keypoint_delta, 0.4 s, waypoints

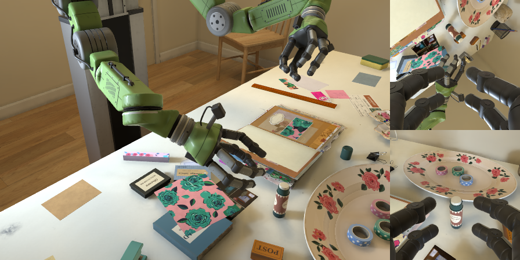R 121 424 530, 89 42 -19, -21 -1 -98, 42, tips 19 -29 146, 18 29 146, -18 28 146, -18 -29 146. L 250 305 754, -33 53 -78, 50 -61 -62, 24, tips 19 20 147, 18 -20 146, -18 -20 146, -18 20 147. Camera 541, 0 53 85, 100 0 0

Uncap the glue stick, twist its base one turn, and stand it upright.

R493472501493511498495513506t500500500i500500500m500500500r500500500 L500500500503497497498503503t500500500i500500500m500500500r500500500
